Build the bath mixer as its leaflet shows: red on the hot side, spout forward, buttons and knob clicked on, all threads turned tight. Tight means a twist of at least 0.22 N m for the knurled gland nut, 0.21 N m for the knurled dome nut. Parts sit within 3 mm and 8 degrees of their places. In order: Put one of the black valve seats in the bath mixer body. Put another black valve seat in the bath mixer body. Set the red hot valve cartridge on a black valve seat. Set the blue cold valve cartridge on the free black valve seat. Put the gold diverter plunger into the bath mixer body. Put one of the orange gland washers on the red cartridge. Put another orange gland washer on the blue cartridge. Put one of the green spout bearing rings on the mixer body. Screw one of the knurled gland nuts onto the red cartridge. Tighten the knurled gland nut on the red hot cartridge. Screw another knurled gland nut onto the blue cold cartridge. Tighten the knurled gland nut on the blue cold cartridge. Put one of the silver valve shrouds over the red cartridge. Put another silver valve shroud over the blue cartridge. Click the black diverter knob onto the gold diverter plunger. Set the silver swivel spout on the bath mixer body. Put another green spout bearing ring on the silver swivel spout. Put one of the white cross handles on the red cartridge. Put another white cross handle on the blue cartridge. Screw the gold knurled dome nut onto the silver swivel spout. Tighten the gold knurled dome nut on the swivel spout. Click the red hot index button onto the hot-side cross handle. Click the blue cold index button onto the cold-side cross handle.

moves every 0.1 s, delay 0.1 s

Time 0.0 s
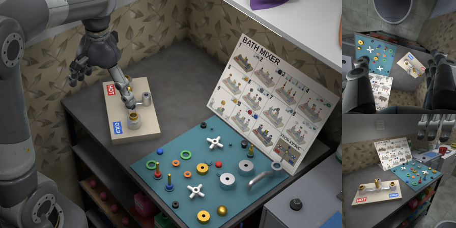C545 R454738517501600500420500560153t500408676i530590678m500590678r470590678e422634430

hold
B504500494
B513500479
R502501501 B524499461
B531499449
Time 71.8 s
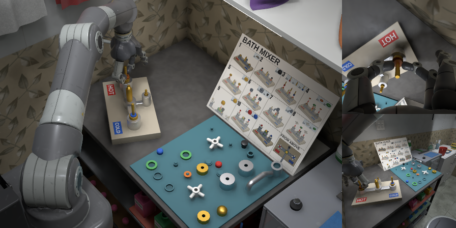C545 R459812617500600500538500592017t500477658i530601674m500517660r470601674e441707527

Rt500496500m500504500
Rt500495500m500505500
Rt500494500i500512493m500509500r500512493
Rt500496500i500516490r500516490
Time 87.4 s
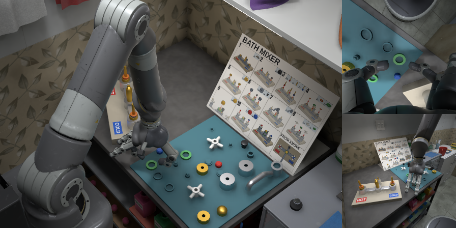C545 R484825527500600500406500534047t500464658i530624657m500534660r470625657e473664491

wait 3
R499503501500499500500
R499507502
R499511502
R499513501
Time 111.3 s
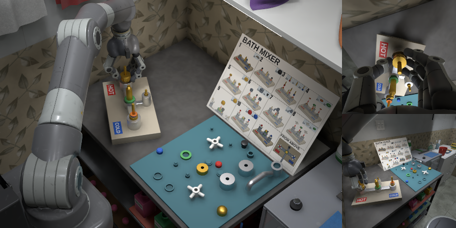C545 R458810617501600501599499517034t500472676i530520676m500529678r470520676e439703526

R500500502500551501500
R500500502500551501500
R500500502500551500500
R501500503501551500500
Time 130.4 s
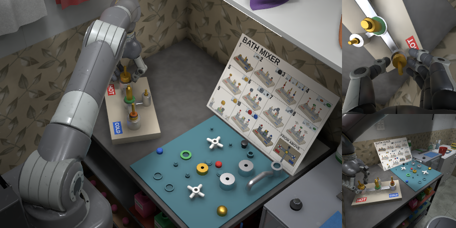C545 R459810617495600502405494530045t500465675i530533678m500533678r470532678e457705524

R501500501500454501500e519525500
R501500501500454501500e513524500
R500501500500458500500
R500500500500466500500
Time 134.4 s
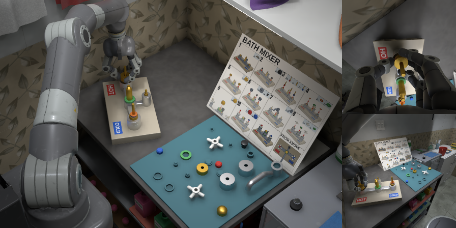C545 R457811617507600501600493502032t500477675i530507673m500532679r470508673e432706527

R503499500500525500500
R503498500500525501500
R502499500500526501500
R502499499500525501500
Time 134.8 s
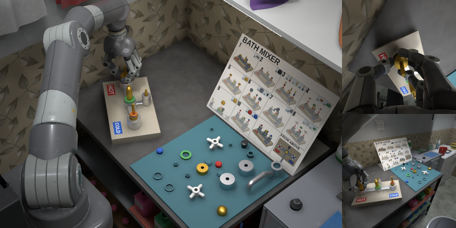C545 R457811618506600499595493470032t500477675i530507673m500532679r470508673e432708528

R501499498500519500500t500526488i500499500m500467489r500497499
R501499498500513500500
R501499498500510501500
R501499498500510501500
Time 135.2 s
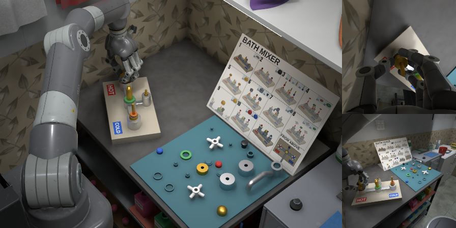C545 R457811618506600497583494444032t500478675i530506673m500532680r470507673e432711528

R502499499500510500500
R502499499500510500500
R503498499500516500500
R503498499500522500500t500524489
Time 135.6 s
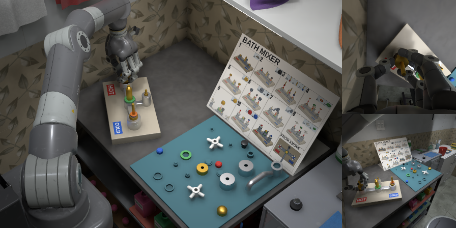C545 R457811618505600496574494433031t500478675i530506673m500533680r470506672e432713529

R504498500500519500500
R503498499500513500500
R502498498501510500500
R502498498500510500500
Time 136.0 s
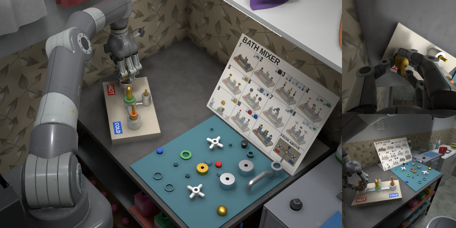C545 R458811618504600495557494418031t500478675i530505672m500533680r470506672e432714529

R502498498500510500500
R502498498500510500500
R502498498500510500500
R503498499500510500500t500525489i500499500m500465488
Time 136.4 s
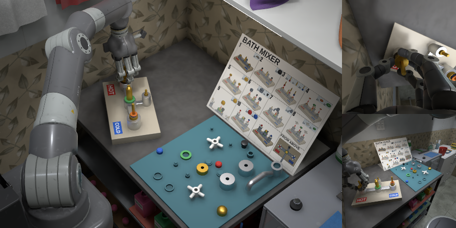C545 R457811618504600495547494412032t500478675i530505672m500533680r470506672e432715529

R504498499500510500500
R504498499500510500500
R503498498500510500500i500502500m500464487
R503498498501510500500
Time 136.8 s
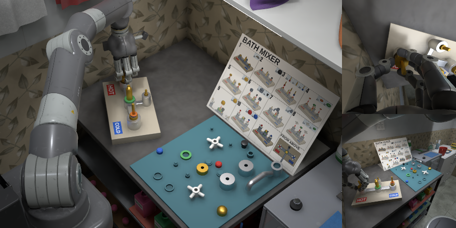C545 R457811618503600494537494407031t500478675i530503672m500533680r470506672e433717529

Ri500504501
R503499498500503500500
R502499498t500524490i500501501m500466488
hold
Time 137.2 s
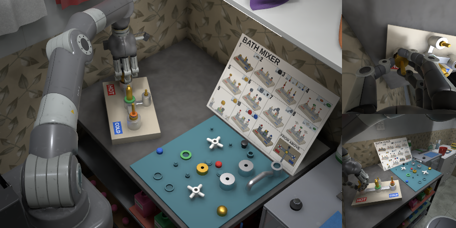C545 R458811618502600495529494404031t500478675i530505672m500532680r470506672e433716529

R500499499500500500500
hold
Ri500499499m500464487
Ri500499500m500465488
R500499499500500500500
hold
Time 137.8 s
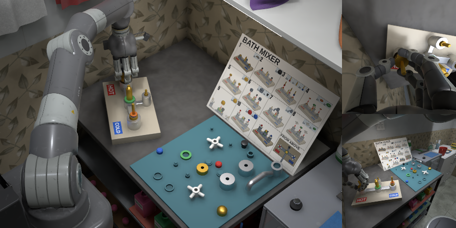C545 R458811618502600495529494405031t500478675i530505672m500533680r470506672e433717529

Rm500464487
hold
Rt500522491m500470490
R501499499500501500500t500511496m500483496
R502499498500502500500t500499500m500500501
Rt500498500i500502500m500501500r500502500
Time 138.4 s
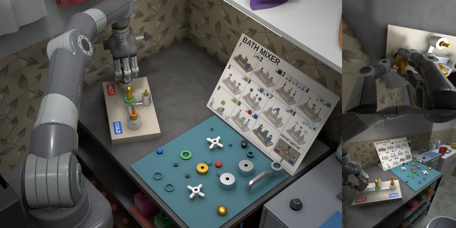C545 R458811618502600495529494404033t500477675i530505673m500533680r470506672e433716529

Rt500498499i500504500m500503499r500503500
Rt500498499i500505500m500504499r500505500
Rt500492500i500517503m500507499r500516503
R501500499500492500500t500488501i500521504m500504499r500521504
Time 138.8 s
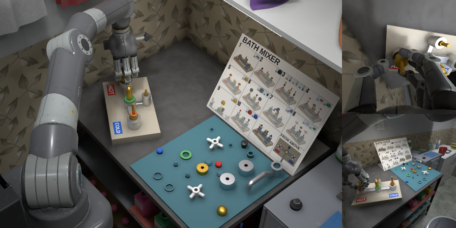C545 R458811618502600495528494404040t500474675i530509673m500537680r470510672e433716529

R500500499500481500500t500490501i500519504m500499499r500519504
R500499498500469500500t500495501i500512503m500495499r500512503
R499499498500459500500t500499500m500494499
R500499498500454500500i500503501r500503501
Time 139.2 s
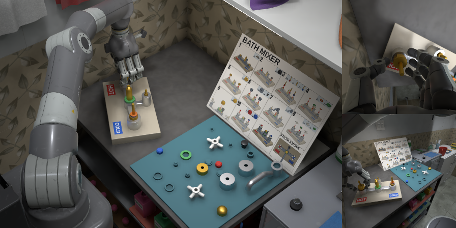C545 R458810617504600496567494426048t500464676i530531678m500535678r470531678e432713529

R500500499500453500500i500502500
R500499499500458500500
R499499499500466500500r500501500
R500499499500478500500
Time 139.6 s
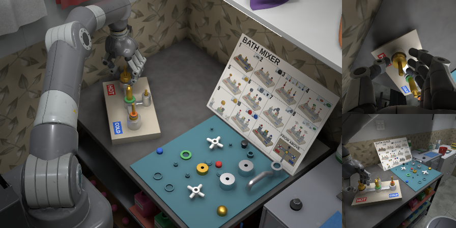C545 R458810617506600499598494482046t500464676i530533678m500534678r470533678e433707527

R501500500500491500500
hold
hold
Rr500499500
Rt500509500i500491500m500491500r500491500
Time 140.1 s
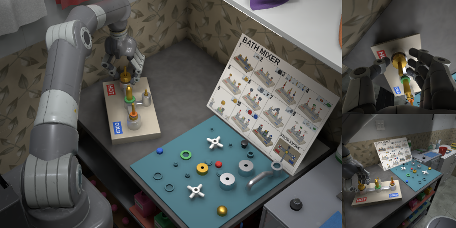C545 R458810617506600499599494490046t500464676i530533678m500534678r470533678e433707527

Rt500511500i500488500m500488500r500488500
Rt500511500i500488500m500488500r500488500
Rt500501500i500498500m500499499r500501500
Rt500510496i500498498m500493497r500498498
